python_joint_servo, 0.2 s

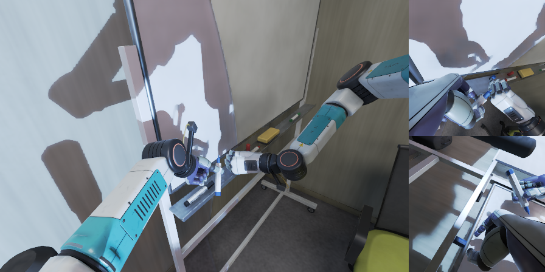R joints 65 57 -117 118 -40 -64 41, 495 -223 1003, 83 -47 -31, 50 87 0, 12, tips 15 25 122, 15 70 123, 6 36 86, -9 31 78, -18 32 70. L joints 55 31 -71 100 75 -53 77, 448 -90 1060, -48 -71 -51, -83 19 52, 0, tips 15 -38 121, 16 -63 122, 7 -32 70, -7 -28 64, -17 -30 57. Torso joints 569. Camera 149 247 1419, 64 -62 -47, -72 -69 -7
right.servo_j([1.131, 0.995, -2.042, 2.054, -0.702, -1.121, 0.714])
right.gripper.move(0.012)
right.move_thumb(0.015, 0.025, 0.122)
right.move_index(0.015, 0.070, 0.123)
right.move_middle(0.006, 0.036, 0.086)
right.move_ring(-0.009, 0.031, 0.078)
right.move_little(-0.018, 0.032, 0.070)
left.servo_j([0.957, 0.538, -1.235, 1.748, 1.310, -0.920, 1.347])
left.gripper.move(0.000)
left.move_thumb(0.015, -0.038, 0.121)
left.move_index(0.016, -0.063, 0.122)
left.move_middle(0.007, -0.032, 0.070)
left.move_ring(-0.007, -0.028, 0.064)
left.move_little(-0.017, -0.030, 0.057)
torso.move(0.569)

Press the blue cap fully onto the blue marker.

right.servo_j([1.126, 0.991, -2.038, 2.032, -0.709, -1.108, 0.729])
right.move_thumb(0.016, 0.025, 0.122)
right.move_index(0.015, 0.070, 0.122)
right.move_ring(-0.009, 0.031, 0.077)
right.move_little(-0.018, 0.033, 0.071)
left.move_thumb(0.018, -0.052, 0.115)
left.move_index(0.018, -0.050, 0.118)
left.move_ring(-0.008, -0.029, 0.062)
left.move_little(-0.017, -0.031, 0.058)
